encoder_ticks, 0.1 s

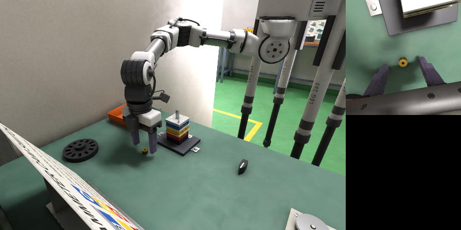R joints 39 100 -101 89 -80 80 24, 798 46 32, -1 0 -100, -41 91 1, 61. Torso joints 633. Base. Camera 945 510 390, -41 -78 -47, -88 48 -1
2492,3181,898,3064,1143,2953,2323,61,633,0,0,2048

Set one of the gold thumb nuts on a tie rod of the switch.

2493,3176,892,3066,1138,2947,2324,36,633,0,0,2048
